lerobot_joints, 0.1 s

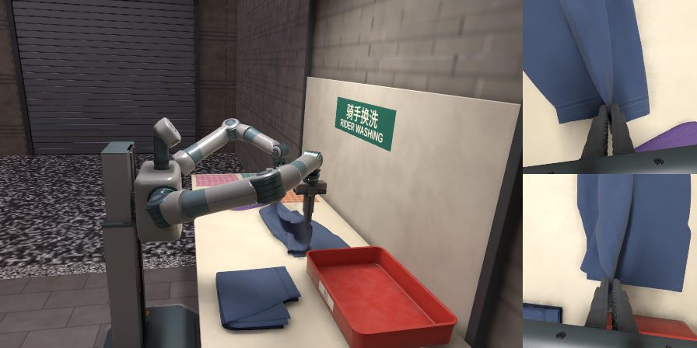R joints 115 32 -103 86 -70 93 -38, 655 -195 153, 0 0 -100, 100 0 0, 7. L joints 122 32 -120 97 -64 77 -35, 620 192 96, 0 0 -100, -100 0 0, 7. Torso joints 522. Base. Camera 169 -1550 775, 19 94 -29, 98 -19 4
{"right_j1.pos": 114.6, "right_j2.pos": 31.9, "right_j3.pos": -102.7, "right_j4.pos": 85.6, "right_j5.pos": -69.6, "right_j6.pos": 92.5, "right_j7.pos": -38.2, "right_grip.pos": 5, "left_j1.pos": 121.7, "left_j2.pos": 32.1, "left_j3.pos": -119.9, "left_j4.pos": 96.7, "left_j5.pos": -64.5, "left_j6.pos": 76.6, "left_j7.pos": -35.5, "left_grip.pos": 5, "t1.pos": 522.1, "forward.pos": 0.0, "left.pos": 0.0, "turn_left.pos": 0.0}

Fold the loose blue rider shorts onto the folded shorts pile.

{"right_j1.pos": 110.5, "right_j2.pos": 29.4, "right_j3.pos": -103.9, "right_j4.pos": 79.3, "right_j5.pos": -72.4, "right_j6.pos": 89.8, "right_j7.pos": -42.3, "right_grip.pos": 6, "left_j1.pos": 119.3, "left_j2.pos": 30.8, "left_j3.pos": -120.5, "left_j4.pos": 93.7, "left_j5.pos": -65.6, "left_j6.pos": 75.4, "left_j7.pos": -37.0, "left_grip.pos": 6, "t1.pos": 521.1, "forward.pos": 0.1, "left.pos": 0.0, "turn_left.pos": 0.0}
